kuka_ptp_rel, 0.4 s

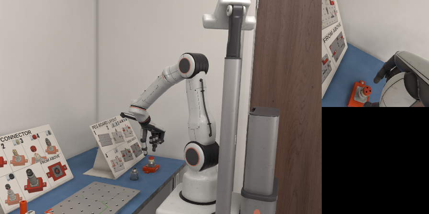R joints 27 5 122 -66 62 90, 429 -334 118, 0 -4 -100, -21 -98 4, 34, tips 22 28 176, 21 104 178, 10 61 97, -14 57 87, -31 56 78. Torso joints 505. Base. Camera -217 1196 614, 36 -92 -15, -93 -36 3

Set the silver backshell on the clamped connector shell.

PTP_REL {A1 -11.01, A2 -6.78, A3 8.70, A4 0.51, A5 -3.65, A6 0.49}
GRIP(38.7)
SET_thumb({thumb_x 0.1, thumb_y 1.0, thumb_z 0.3})
SET_middle({middle_x -0.5, middle_y 1.4, middle_z 4.5})
SET_ring({ring_x 0.1, ring_y -0.1, ring_z 3.3})
SET_little({little_x 0.6, little_y 0.1, little_z 1.4})
